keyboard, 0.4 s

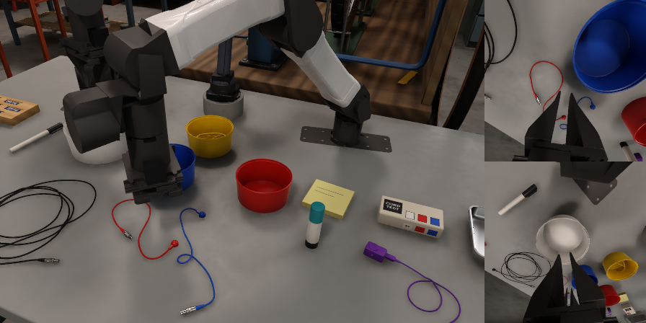R -293 313 708, 4 100 -7, 74 2 67, 17. L -143 415 490, 0 100 -3, 93 1 36, 17. Camera 456, 1 58 81, 100 -2 0

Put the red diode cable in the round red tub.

R> a51 r5 w5 k3 e22 j1 L> a17 f9 w1 q3
